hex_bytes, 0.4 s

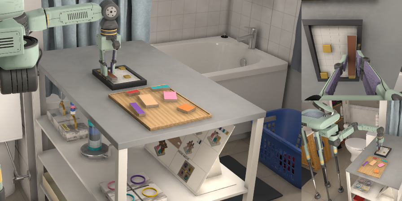R -145 695 1918, 0 100 0, -88 0 -48, 24. Base. Camera 745, 1 39 92, 100 -4 0

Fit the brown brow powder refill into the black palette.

7EB80E8608097F67F5D7A800800800
